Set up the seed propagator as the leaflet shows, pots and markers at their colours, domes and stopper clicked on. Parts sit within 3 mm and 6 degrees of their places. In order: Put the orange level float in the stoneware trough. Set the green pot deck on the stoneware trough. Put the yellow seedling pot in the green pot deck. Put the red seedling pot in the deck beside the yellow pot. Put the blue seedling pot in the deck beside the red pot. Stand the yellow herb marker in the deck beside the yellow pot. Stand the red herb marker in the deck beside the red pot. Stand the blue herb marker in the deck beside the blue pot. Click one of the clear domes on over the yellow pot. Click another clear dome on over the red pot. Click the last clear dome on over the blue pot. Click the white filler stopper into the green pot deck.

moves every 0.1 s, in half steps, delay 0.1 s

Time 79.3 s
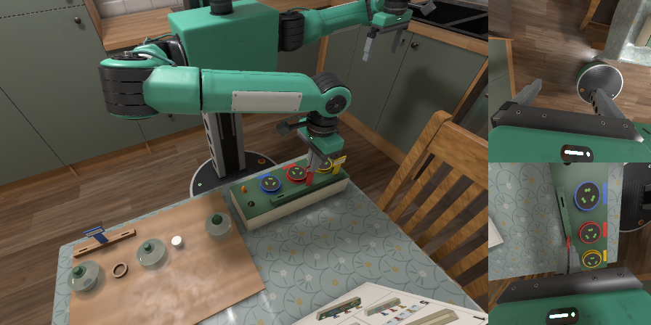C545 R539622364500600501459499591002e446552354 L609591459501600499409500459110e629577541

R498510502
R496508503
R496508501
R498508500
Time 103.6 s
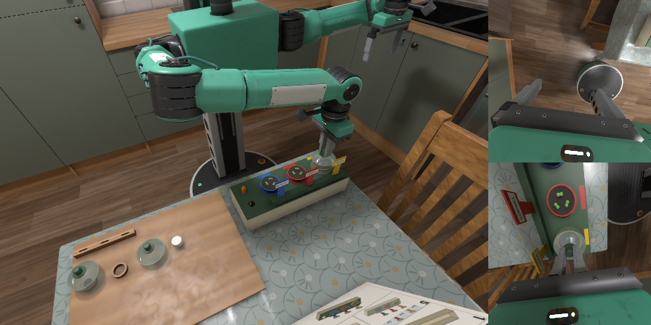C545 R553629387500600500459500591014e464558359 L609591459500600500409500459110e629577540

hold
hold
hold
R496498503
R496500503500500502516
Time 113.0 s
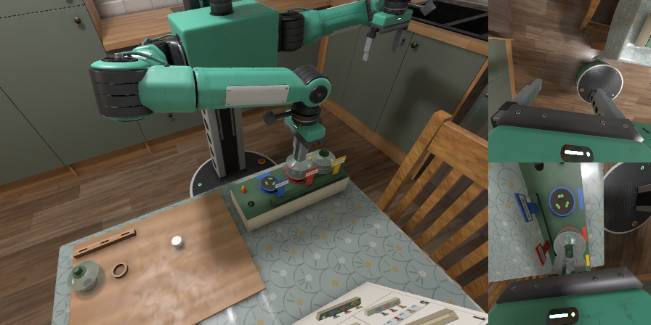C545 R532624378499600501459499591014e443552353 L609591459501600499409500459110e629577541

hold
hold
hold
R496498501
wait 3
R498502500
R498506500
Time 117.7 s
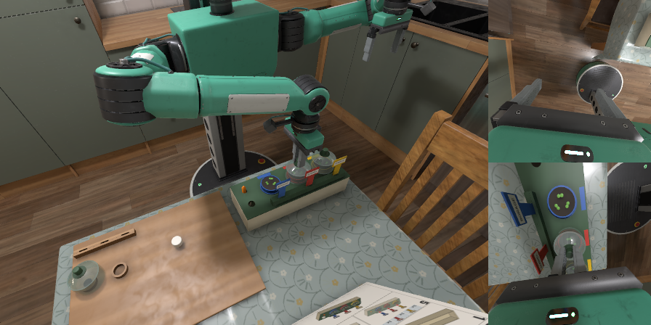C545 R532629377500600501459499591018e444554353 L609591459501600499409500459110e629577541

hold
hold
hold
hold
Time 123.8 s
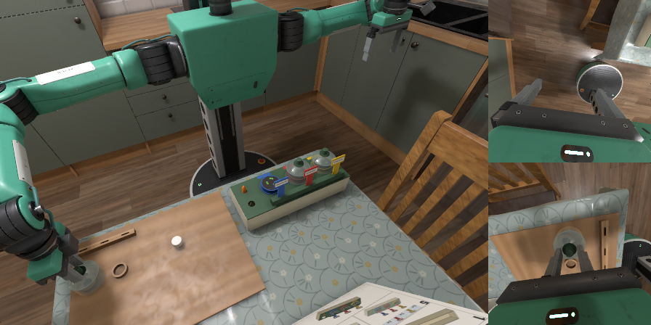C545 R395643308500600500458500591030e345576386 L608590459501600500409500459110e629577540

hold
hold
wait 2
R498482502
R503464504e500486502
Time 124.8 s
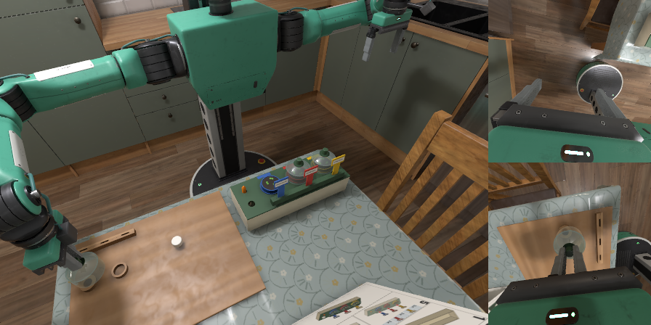C545 R400633310500600500458500591014e345573386 L608590459501600500409500459110e629577541

R594474550
R596482550
R596486550e531480468
R596486550e536474465
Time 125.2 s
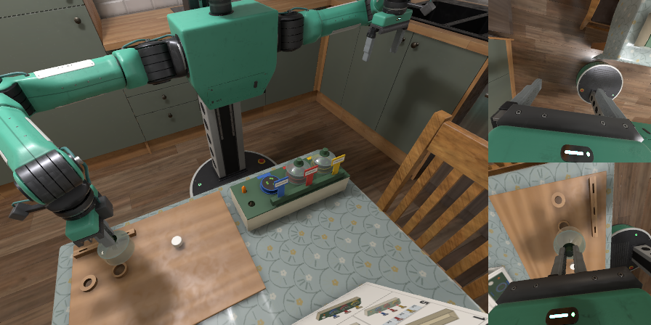C545 R420626320500600500458500591014e349571382 L608590459501600500409500459110e629577541

R597486552
R597486552
R596486550
R594486550e561472456
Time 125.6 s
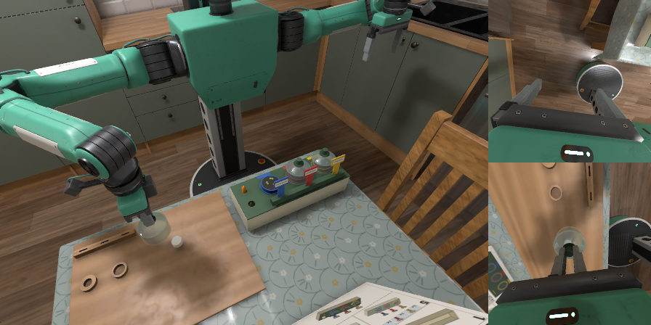C545 R441624331500600500458500591014e357566374 L608591459501600500409500459110e629577541

R594486550e565470458
R596486550e573474456
R596486550e576474458
R596486550e582472461
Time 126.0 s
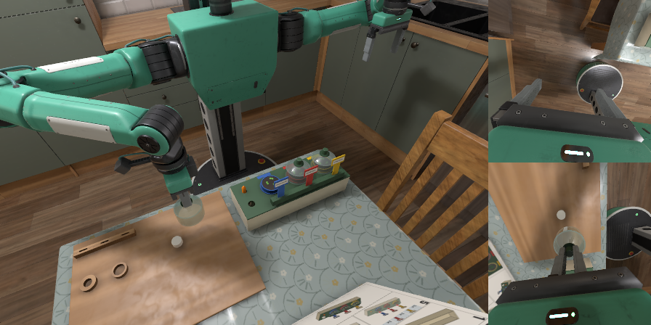C545 R464621343500600500458500591014e375558363 L608590459501600500409500459110e629577541

R594486550e587474464
R594486550e592476467
R594486550e592480471
R594488550e599480476
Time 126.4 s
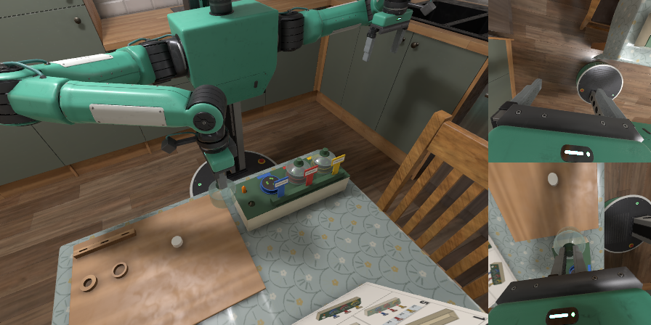C545 R482619353500600500458499591014e389554357 L608590459501600500409500459110e629577541

R596488550e602480481
R592494548e601484486
R579510543500502500500
R561524534
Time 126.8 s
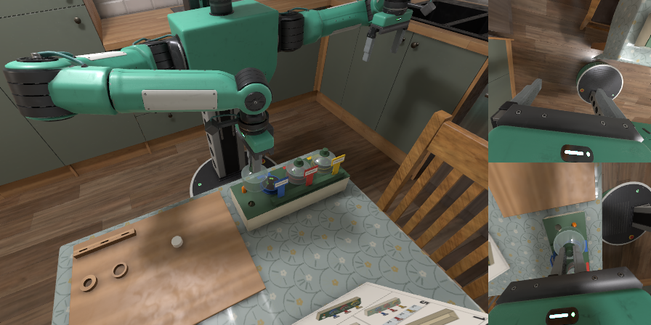C545 R503617364499600501458499591014e411549353 L609591459501600500409500459110e629577541

R534528518
R509524506
R498514500
hold
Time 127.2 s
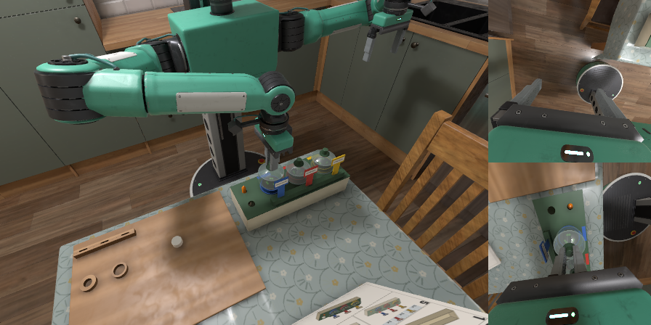C545 R512622369499600501459499591014e421551352 L609591459500600500409500459110e629577541

hold
hold
hold
R496498501
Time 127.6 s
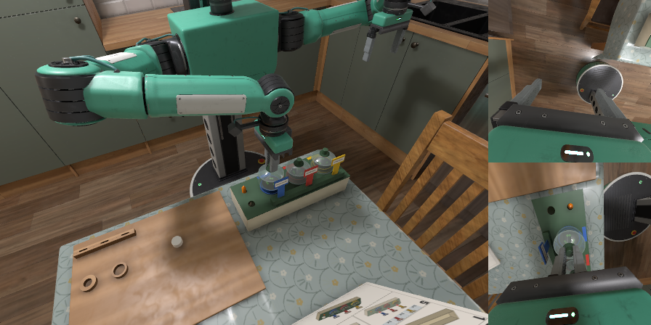C545 R512623368500600501459499591014e421552351 L609591459501600499409500459110e629577541

R494498499
hold
hold
hold
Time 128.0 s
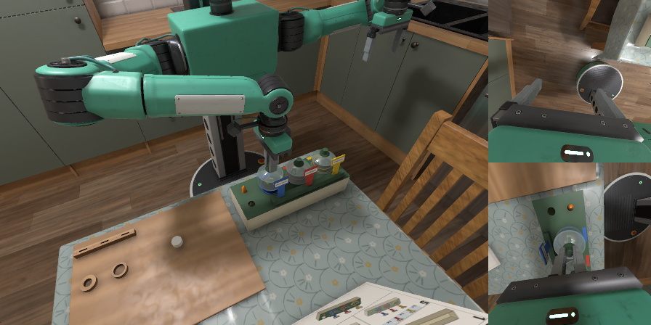C545 R512623368500600501459499591014e421552351 L609591459501600499409500459110e629577541

R498504500
R500508500
R500510500
R498508500
R496504501
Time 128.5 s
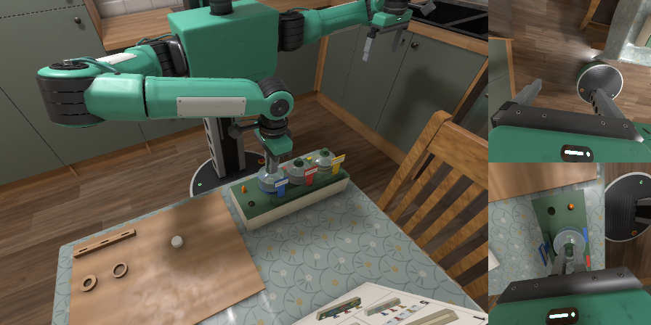C545 R512625368500600501458499591014e421553351 L609591459501600499409500459110e629577541

R496502501
hold
hold
hold
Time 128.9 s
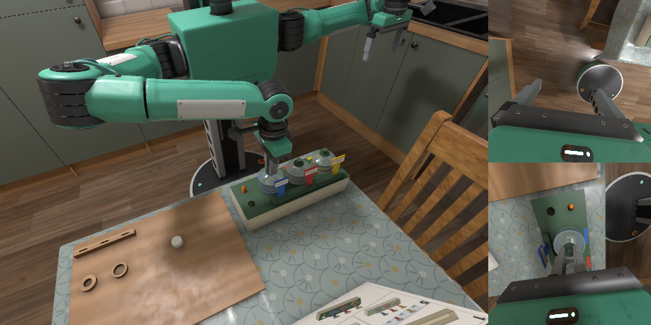C545 R512626368500600501459499591014e421553351 L609591459501600499409500459110e629577541

R500500502
R503502504
R500508502
R498512500
R496514501
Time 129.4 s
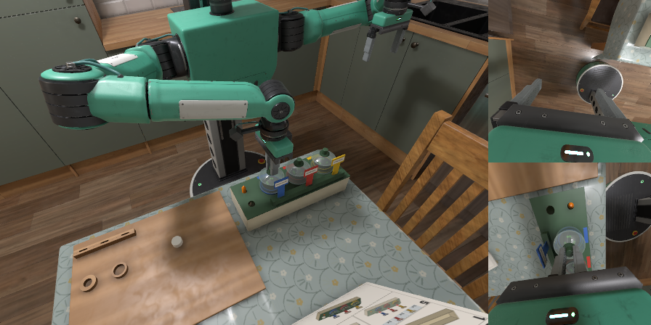C545 R513627368499600501459499591014e422554351 L609591459501600499409500459110e629577541

R498514502
R498514502
R498520500
R498526500
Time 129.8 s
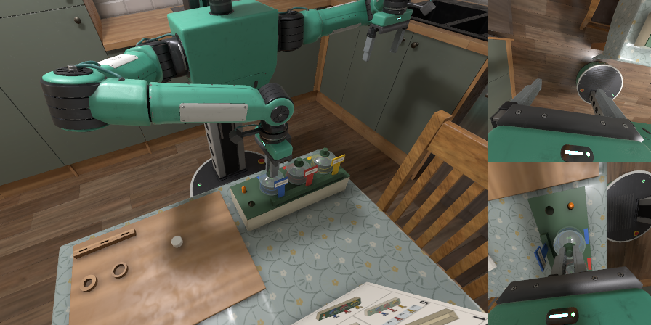C545 R513628368500600500459500591014e422555351 L608590459501600499409500459110e629577541

R498532500
hold
R498532500
hold
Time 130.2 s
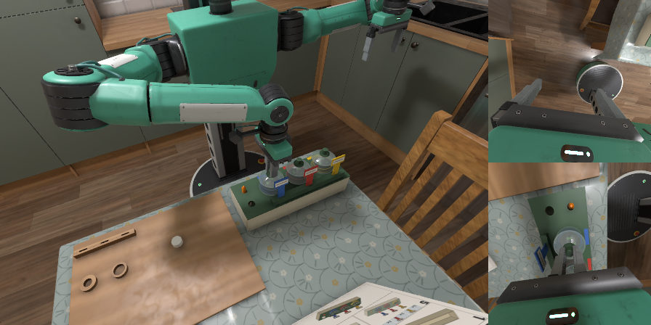C545 R512629368500600500459500591014e422555351 L608591459501600499409500459110e629577541

hold
R498518502e502502500
R498506502
R498500502
R498496502
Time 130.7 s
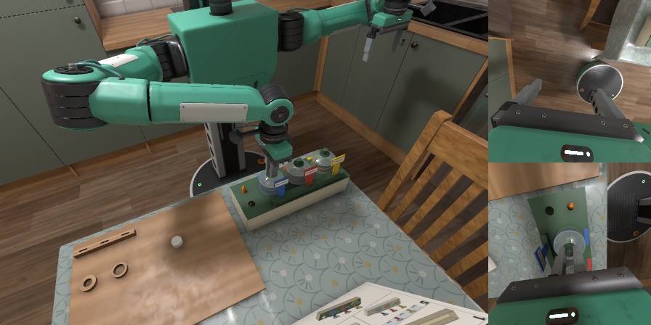C545 R512629368500600500459499591014e422554351 L609591459500600500409500459110e629577540

R498494502
hold
hold
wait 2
R496498501500498498516
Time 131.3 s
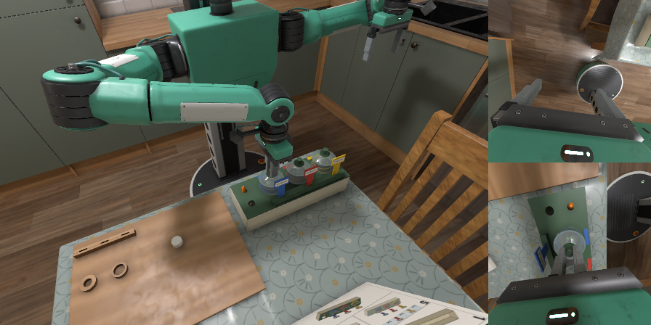C545 R512628368499600501459499591014e422554351 L609590459501600499409500459110e629577541

hold
hold
R498500500502500500500
hold
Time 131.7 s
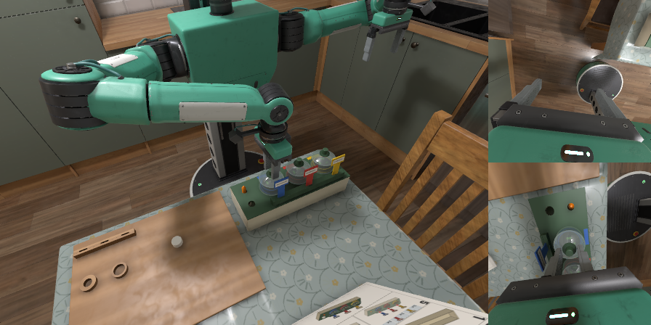C545 R512628368500600501458499591030e422554351 L609591459501600499409500459110e629577541

hold
hold
R496482503
R489466498500500500503
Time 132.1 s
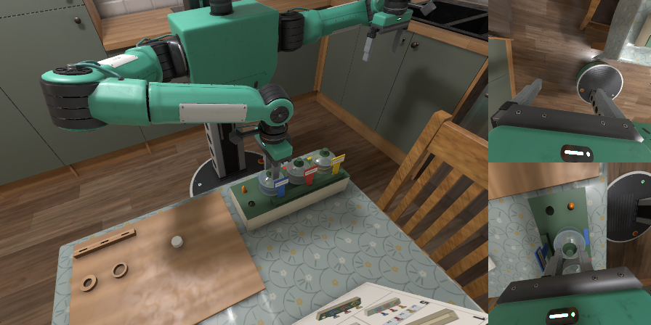C545 R512628368500600501458499591030e422554351 L609591459501600500409500459110e629577541

R460466481
R428478464500500500504
R408498454e410506510
R403514448500500500506
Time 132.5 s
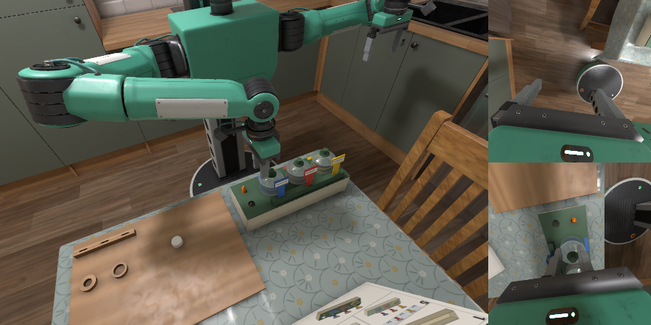C545 R502622363500600501458499591030e412553352 L609591459500600499409500459110e629577541

R403522448
R403526448
R403524448498500500500
R403524448498500500504e416522530
